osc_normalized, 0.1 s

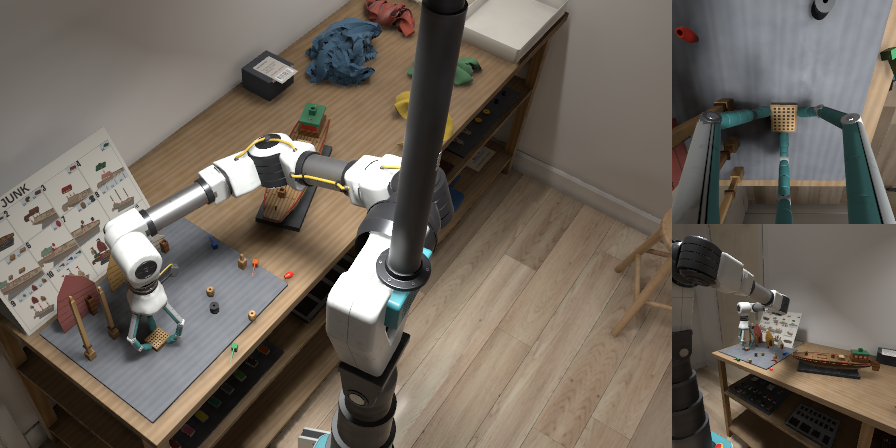R 498 64 27, 0 0 -100, -79 62 0, 41, tips 0 -28 199, 23 15 199, -22 13 199. Base. Camera -233 734 1524, 27 -59 -76, -89 -46 5

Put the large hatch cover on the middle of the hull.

[-0.002, -0.026, 0.071, 0.000, 0.000, 0.000, 0.70, 0.000, 0.000, 0.000, 0.000, 0.000, 0.000, 0.000, 0.000, 0.000, 0.000, 0.000, 0.000]
